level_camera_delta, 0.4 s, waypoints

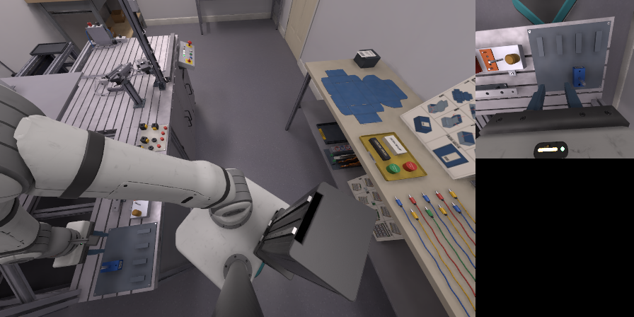R -467 615 10, 0 100 1, 14 1 -99, 38. Base. Camera 734, 0 87 49, 100 0 0

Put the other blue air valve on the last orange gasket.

R492517429499500500500 B500500500
